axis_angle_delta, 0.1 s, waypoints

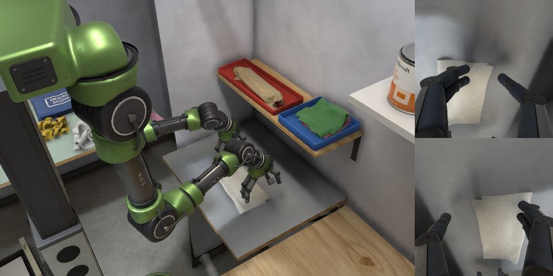R 532 -127 958, 8 0 -100, -99 7 -8, 120, tips 0 -70 146, 12 68 147, -12 68 147. L 548 92 957, 8 0 -100, 100 1 8, 50, tips 0 34 145, 12 -33 147, -12 -33 146. Base. Camera -50 -884 1997, 35 68 -64, 86 -50 -7

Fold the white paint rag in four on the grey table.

right position: -0.9 2.0 1.8; rotation: 0.05 0.12 -0.99 12.4; gripper: 12.1; thumb: 0.0 -0.1 0.0; index: 0.0 0.1 0.0; middle: 0.0 0.1 0.0
left position: -0.9 1.1 1.0; rotation: -0.02 -0.86 -0.51 0.8; gripper: 5.0; thumb: 0.0 0.0 0.0; index: 0.0 0.0 0.0; middle: 0.0 0.0 0.0
base: 0.0 0.0 0.0
